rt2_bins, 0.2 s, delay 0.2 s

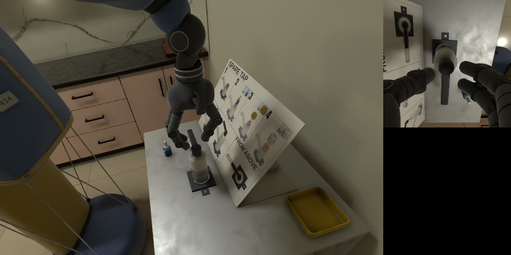R 726 -170 187, -5 -1 -100, -97 -24 5, 36, tips 0 -30 176, 15 28 178, -15 28 178. Base. Camera 768 -581 561, -8 77 -63, 99 1 -12

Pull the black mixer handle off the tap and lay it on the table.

0 128 128 119 128 128 130 195 128 128 128 128 128 128 128 128 128 128 128 128
